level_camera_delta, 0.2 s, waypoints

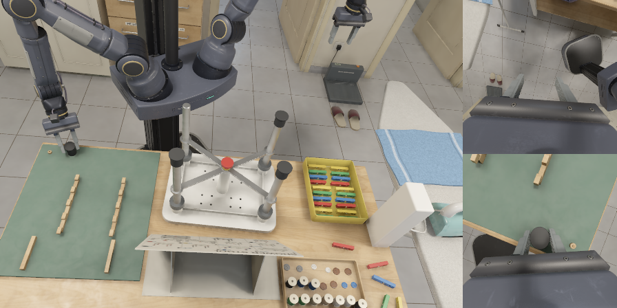R -469 1020 757, 21 88 -42, -90 0 -44, 38. L 503 679 1108, 0 100 0, -99 0 -13, 65. Base. Camera 1061, 10 79 61, 99 -13 0

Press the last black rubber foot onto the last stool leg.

R500479499500499500496 L499500500
